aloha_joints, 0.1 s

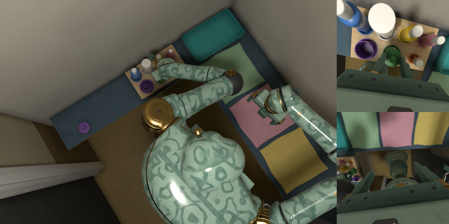R joints 119 12 -100 106 -95 95 -119, 348 5 412, 0 0 -100, 0 -100 0, 110. L joints 80 -20 129 127 121 65 117, 230 440 106, 4 23 -97, 98 -18 0, 37. Torso joints 447. Base. Camera -31 123 1472, 11 11 -99, 73 -68 1
[1.400, -0.343, 2.246, 2.208, 2.113, 1.131, 2.048, 0.34, 2.083, 0.215, -1.749, 1.857, -1.651, 1.658, -2.079, 1.00, 0.447, 0.000, 0.000, 0.000]

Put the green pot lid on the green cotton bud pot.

[1.449, -0.343, 2.227, 2.267, 2.057, 1.163, 2.021, 0.34, 2.083, 0.214, -1.749, 1.857, -1.651, 1.657, -2.079, 1.00, 0.447, 0.000, 0.000, 0.000]
